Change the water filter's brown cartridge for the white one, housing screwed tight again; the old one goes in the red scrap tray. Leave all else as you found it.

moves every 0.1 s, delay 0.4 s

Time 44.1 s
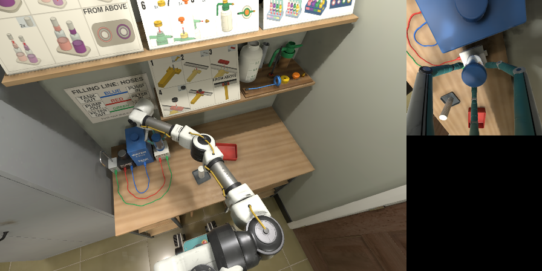C558 R427745396500600500561500579062t500463699i533519699m468519699e499672339

R499498498500530500500
hold
hold
hold
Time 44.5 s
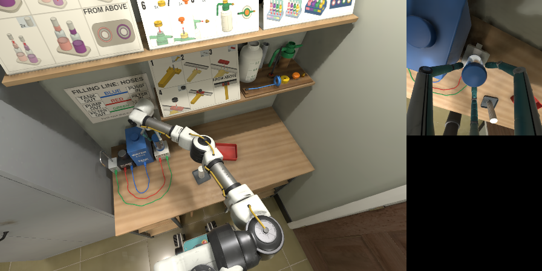C558 R427745396500600500600500509062t500463699i533519699m468519699e499674338

R500499498
Rt500504500i496498500m504498500
R500499498500499500500
R500499498500498500500t500504500i496498500
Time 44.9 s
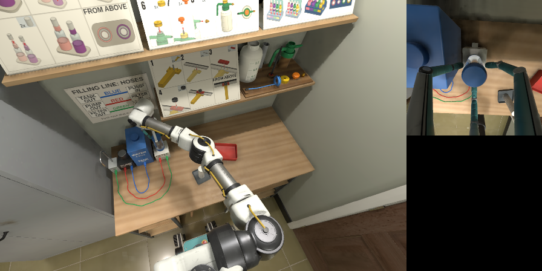C558 R426745396500600499599500483062t500463699i533519699m468519699e499674338

Rt500504500i496497500m504498500
R500499497500497500500t500501500i499499500m501499500
R500499497500495500500t500516496i480488494m520488494
R500499498500483500500t500531490i460477484m539477484
R500499498501462500500t500542484i448469474m552471475e498494501
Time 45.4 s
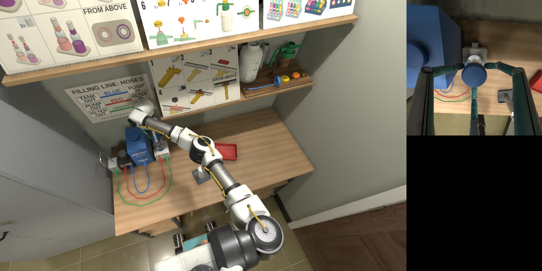C558 R426745396500600499599500484055t500466699i530517699m471517699e498674338

R500498498501443500500m551472476
R501498498501432500500t500539486i451468475m550472476
R501498498500428500500
R500498498500426500500t500538487i452468476m549473477e498493501
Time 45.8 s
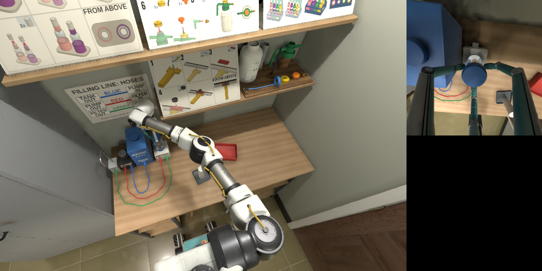C558 R426745396500600499599500488052t500468699i528517699m472516699e498674338

R500498498500426500500
R500498498500426500500
R500498498500426500500
R500498498500425500500
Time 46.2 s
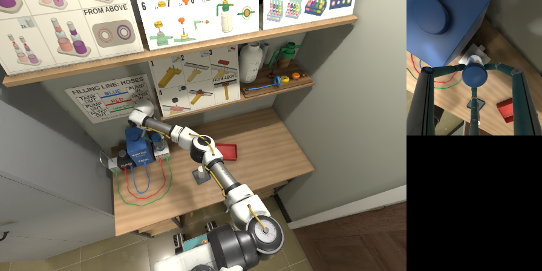C558 R427745396500600500584500554050t500470698i527518699m473516698e499673338

R500498498500425500500t500537487i453468476m549474477e499493501
R500498498500425500500
R500498498500426500500
R499498498499426500500
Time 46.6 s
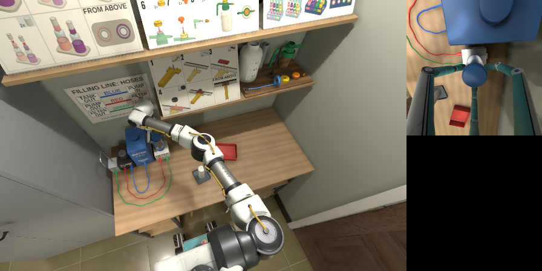C558 R427744396500600500518500598050t500470698i527518699m473516698e500671339

R499498498500426500500
R499498497500425500500e497494500
R499498497500425500500
R499497497500425499500
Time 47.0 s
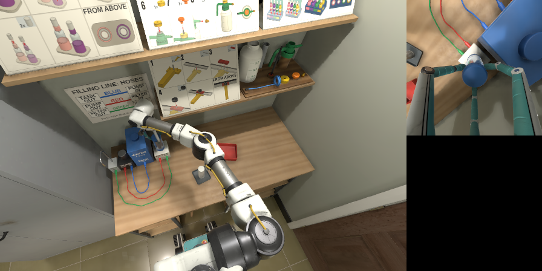C558 R427744396500600501439499580050t500470698i528517699m474516698e501670340

R499498497500425499500
R500498497500426500500
R500498497500426500500
R500498497500426500500e496495499
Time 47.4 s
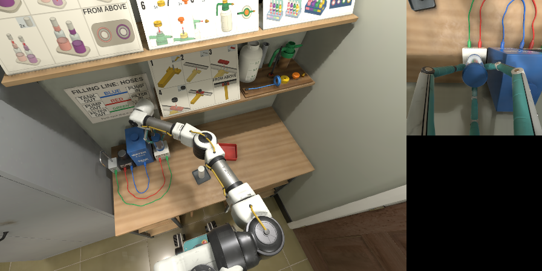C558 R426744396499600500400499510050t500470698i528517699m474516698e501668340

R500498496500425499500
R500497497500425499500
R500498497500425500500
R501498497500425500500i452468476m549474477
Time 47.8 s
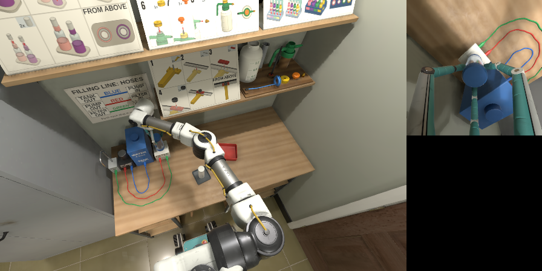C558 R426744396499600500425499434050t500470698i528517699m474516698e501668340

R501498497500426500500e497497498
R501498497501426500500
R501498498501438500500
R501498498500460500500t500538487i450468475m549473477
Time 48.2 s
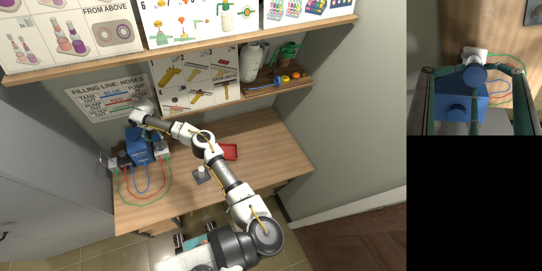C558 R426744396500600499498499400050t500470698i528517699m474516698e500666339

R501498498500480500500
hold
Ri451469476m548473477
hold
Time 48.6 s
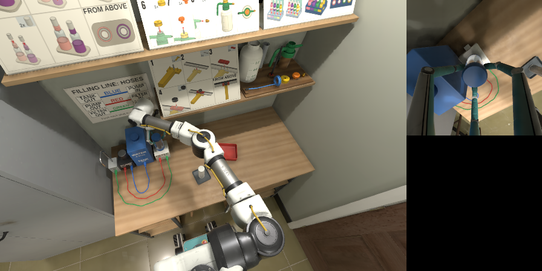C558 R426744396500600499570500429050t500469698i528517699m474516698e501666340

Rt500529492i462476485m537479485
R501498498501501500500t500510498i487491497m513493497
Rt500499500i501500500m500501500
R501498498500503500500t500499500i501501500m499501500
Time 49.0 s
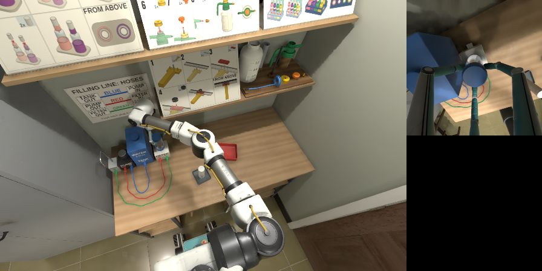C558 R427744396500600499582500442050t500469698i528517699m474516698e501665340

R501498499500508500500t500499500i501501500m499501500
R501499498500527500500t500499500i501501500m499501500
R501499498500548500500t500499500i502501500m499501500e495500499
R500499498500563500500
R499498498500571500500t500499500i501501500m499500500
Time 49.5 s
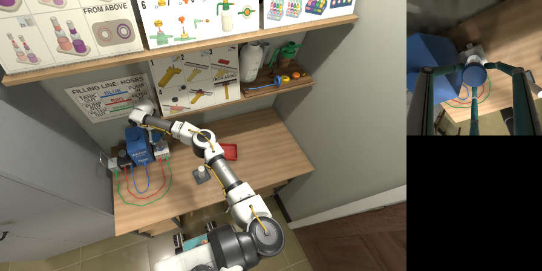C558 R427744396500600500581500442053t500467698i530517699m473517699e501666340

R499499497500573500500t500499499
R500499497500574500500t500500499e498502499
R500499498500574500500t500501500m498500500
R500498498500575500500t500499501i501500500
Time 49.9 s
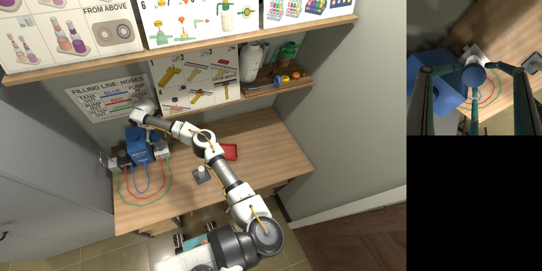C558 R427744396500600499550500414058t500465698i532518699m471519699e501666340

R500499498500575500500
R500499497500575499500t500498501m499500500e494501497
R500499498500575499500
R499499498500574500500t500499501m499500501
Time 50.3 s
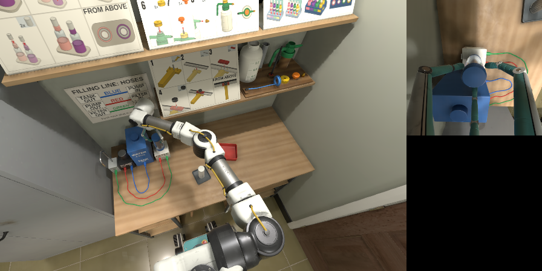C558 R427744396499600500482500402059t500465698i532519699m470519699e502666340

R499499498500574500500
R500499498500574500500e495503497
R500499498500575500500
R500498498501575500500
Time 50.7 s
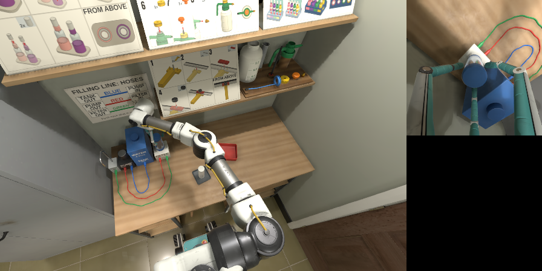C558 R427744396500600500410500456061t500463699i532519699m468519699e501667340

R500499498500575500500e496503497
R500499498500575500500
R500499498500574500500
R499499498500574500500e494501497
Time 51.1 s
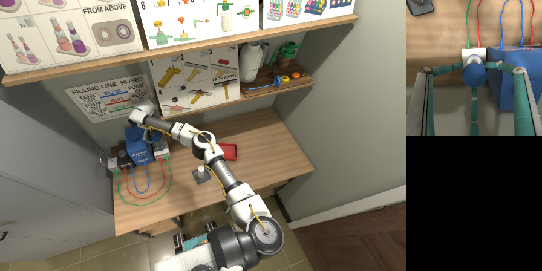C558 R427744396500600500407500536062t500462700i532519699m467519700e501668340

R500499498500574500500
R500499498500575500500
R500499498500575500500
R500499498500575500500
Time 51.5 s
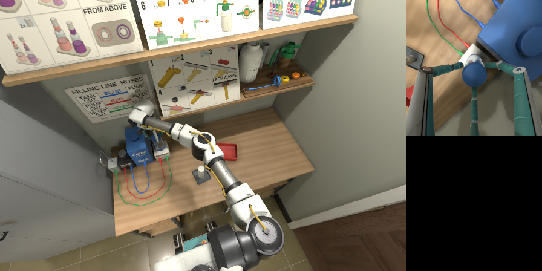C558 R427744396500600500463500593062t500462700i532519699m467519700e500670339

R500498498500575499500e495502496
R500498498501574499500
R500499497501574499500
R500499497501571500500
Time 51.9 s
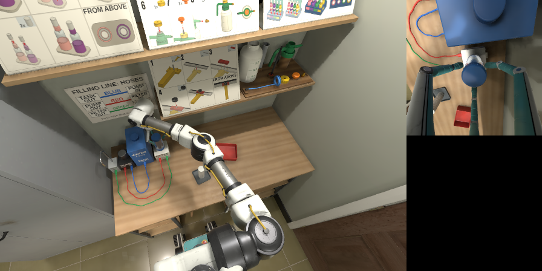C558 R426744396500600500543500590062t500462700i532519699m467519700e500671339

R500499497500552500500
R500499498
R500499498500512500500
R499499498
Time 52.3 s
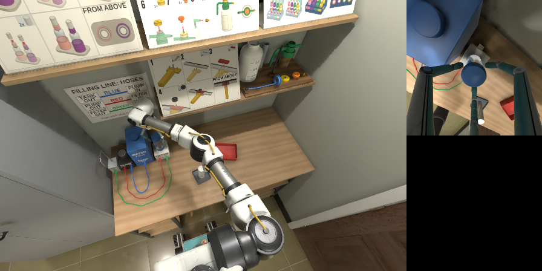C558 R427743396500600500596500529062t500462700i532519699m467519700e499671338

hold
hold
R500498498500499500500t500505500i496498501m505497500
hold
